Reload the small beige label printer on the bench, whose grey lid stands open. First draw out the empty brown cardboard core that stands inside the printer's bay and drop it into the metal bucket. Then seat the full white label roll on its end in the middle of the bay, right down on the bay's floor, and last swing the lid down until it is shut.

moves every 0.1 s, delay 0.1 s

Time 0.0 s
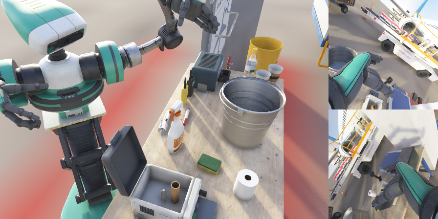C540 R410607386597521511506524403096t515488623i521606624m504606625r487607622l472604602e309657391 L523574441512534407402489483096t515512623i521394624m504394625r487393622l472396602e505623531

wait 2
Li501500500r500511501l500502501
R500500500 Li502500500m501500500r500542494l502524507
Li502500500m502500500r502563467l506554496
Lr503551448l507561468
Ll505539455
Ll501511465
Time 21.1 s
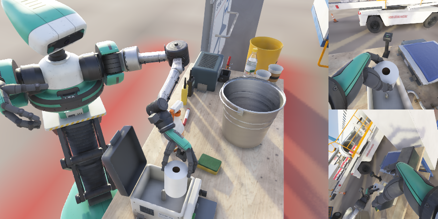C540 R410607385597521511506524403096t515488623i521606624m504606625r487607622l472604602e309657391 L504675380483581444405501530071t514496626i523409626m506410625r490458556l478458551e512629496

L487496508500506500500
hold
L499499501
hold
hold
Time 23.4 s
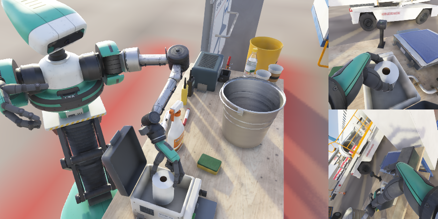C540 R410607385597521511506524403096t515488623i521606624m504606625r487607622l472604602e309657392 L497695383479581446407500537071t515496626i523409626m506411625r490457556l478458551e513634495

L500515501
L499507501
hold
L500500501
Lt500466497
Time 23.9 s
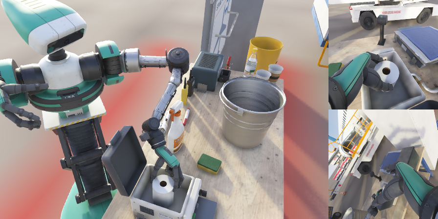C540 R410607385597521511506524403096t515488623i521606624m504606625r487607622l472604602e309657392 L497701383479581446407500536071t516496626i523409626m506411625r490457556l478458551e513636494

hold
Lt500483500i500507501m500510500
Lt500499500i499500500m500500501
Lt500501500i500499500m500499500
L500499500t500501501i500499500m500499500
L500498500t500501500i500498500m500498499
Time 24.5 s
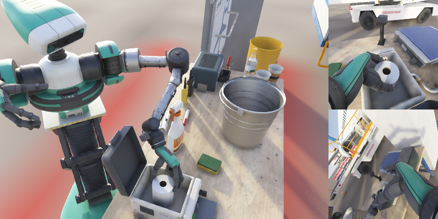C540 R410607385597521511506524403096t515488623i521606624m504606625r487607622l472604602e309657392 L497701383479581446407500536075t516498626i523408626m506410625r490457556l478458551e513636494

Lt500501500i500497500m500497500
Lt500502500m500497500
hold
Lt500503500i500498500m500495500r500501502l500501502
L500498500t500503499i500496499m500493500r500503504l500501503
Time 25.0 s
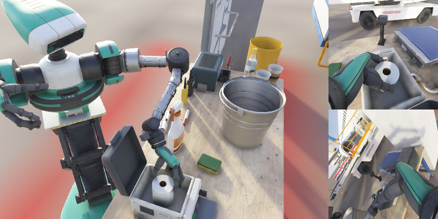C540 R410607385597521511506524403096t515488623i521606624m504606625r487607622l472604602e309657392 L497700383479581446407500536082t516502626i524404626m506406625r490457556l478458551e513636494

L500493500t499503499i500496499r500503505l501502505
L500485501t499503499r500501506l500501503
L500474501i500498500r500500504l501502504e499491507
L500465503t500500499i500502500m500503500r500500505l501501504e499488509
L498454506499500500500t500494500i500509500m500509500r500500503e500488517
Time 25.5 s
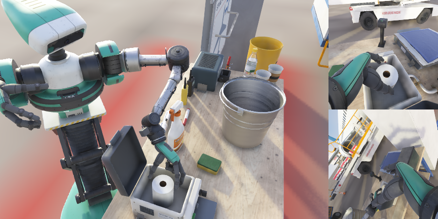C540 R410607385597521511506524403096t515488623i521606624m504606625r487607622l472604602e309657392 L497693383479581446407500536092t515506625i524399626m506399625r490460564l478461557e513635496

L495448511499500501500t500489500i500511500m500512500e499490519
L489444515t500489500i500510500m500512500
L484445518500501501500t500497500i500501500m500502500
L477448521t500485500i500507500m500508500r500500498l500500498
L473451523502500500500t500497500i500503500m500502500r499500500l500500501
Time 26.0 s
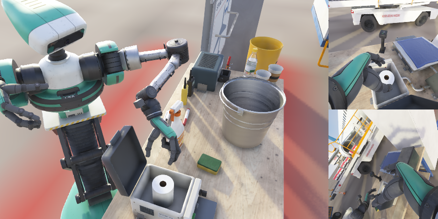C540 R410607386597521511506524403096t515488623i521606624m504606625r487607622l472604602e309657392 L492667390477580445407499537068t515495625i524411626m506412625r490460566l479461559e512630504

L467456525503500499500r500500501l500500501
L463461526504500498500r500500501l500500501e496481499
L458469529506500496500e494475494
L456478530508500494500
L460495526510500493500
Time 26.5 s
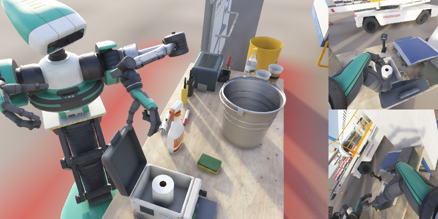C540 R410607386597521511506524403096t515488623i521606624m504606625r487607622l472604602e309657392 L474648404481584450407500536062t515491625i524415626m506415625r490460566l479461560e511622506

L468511520511500492500
L480524512511500492500
L491529506510500493500
L499527501508500495500
L502520500505500497500
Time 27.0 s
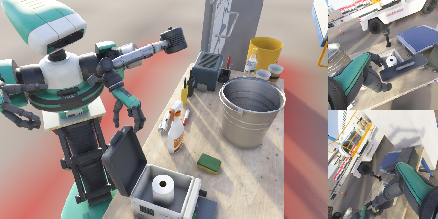C540 R410607385597521511506524403096t515488623i521606624m504606625r487607622l472604602e309657391 L463656412493593465407506536062t515492625i524415626m506415625r490460566l479461560e507613496

L502511500
hold
hold
L500499500
hold
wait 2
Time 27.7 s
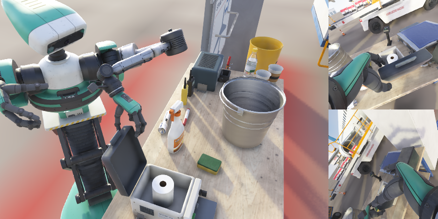C540 R410607385597521511506524403096t515488623i521606624m504606625r487607622l472604602e309657391 L464660412494594467407507536062t515492625i524415626m506415625r490460566l479461560e507614493

L501500500
hold
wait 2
L504497497
L508494495
L510493494499503500500
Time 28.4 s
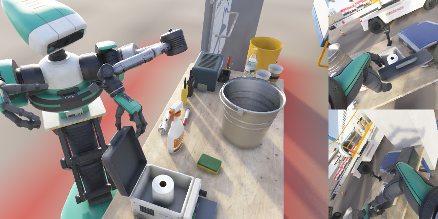C540 R410607385597521511506524403096t515488623i521606624m504606625r487607622l472604602e309657391 L465660411494594467407507536062t515492625i524415626m506415625r490460566l479461560e507614494

L509494495498506499500
L509494494495511500500
L510494493494515500500
L511494491493517501500
L512494490492518501500t500498500
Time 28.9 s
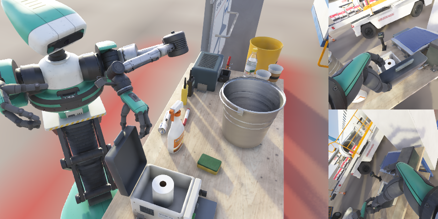C540 R410607386597521511506524403096t515488623i521606624m504606625r487607622l472604602e309657391 L470657408489592463415510551063t515493625i524415626m506415625r490460566l479461560e510619501

L514494489491518502500
L516495489492518503500
L518496488492518504500
L520496487492518505500
L526498486493517507500t500498499
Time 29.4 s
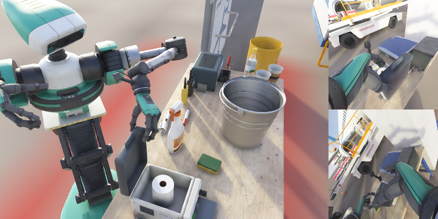C540 R410607386597521511506524403096t515488623i521606624m504606625r487607622l472604602e309657391 L477654402472586458434514574063t515492625i524415626m506415625r490460566l479461560e511631515

L531500484494516509500t500497499
L538505482496513511500
L542510480500509512500
L543517481504505513500e502490482
L541521482508501513500t500500501e504490476
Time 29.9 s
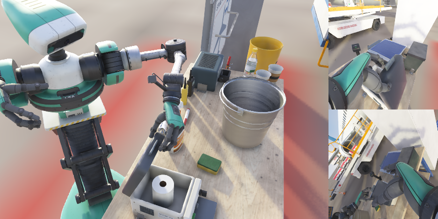C540 R410607386597521511506524403096t515488623i521606624m504606625r487607622l472604602e309657391 L493656393448577463450508586060t515490624i524415626m506415625r490460566l479461560e511636517

L539525485511497511500e503491473
L535530487514495510500t500501501
L532532488515494509500t500501500
L529534489517494508500
L525536490517495507500
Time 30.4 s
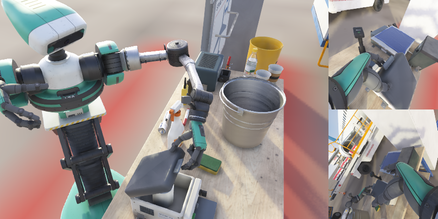C540 R410607386597521511506524403096t515488623i521606624m504606625r487607622l472604602e309657391 L511670386435572476447479582061t515491625i524415626m506415625r490460566l479461560e513631504

L521537492517496506500
L516534494515497504500
L513529495513499502500
L511521496507500499500
L510515496502500496500e496500487
